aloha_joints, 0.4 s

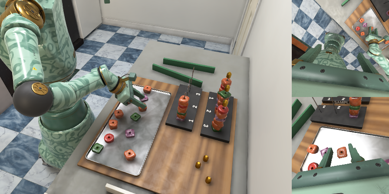R joints 41 76 -73 129 25 -64 -79, 438 -335 889, 71 -3 -71, -5 -100 -1, 47. L joints 132 1 -87 88 164 -115 127, 342 -67 1237, 0 0 -100, 0 -100 0, 110. Torso joints 347. Base. Camera 340 -984 1539, 12 71 -69, 98 -17 0
[2.306, 0.021, -1.526, 1.539, 2.860, -2.006, 2.219, 1.00, 0.719, 1.331, -1.268, 2.252, 0.441, -1.113, -1.380, 0.43, 0.347, 0.000, 0.000, 0.000]

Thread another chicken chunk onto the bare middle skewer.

[2.306, 0.021, -1.526, 1.540, 2.860, -2.006, 2.219, 1.00, 0.674, 1.288, -1.291, 2.169, 0.340, -1.030, -1.389, 0.43, 0.347, 0.000, 0.000, 0.000]
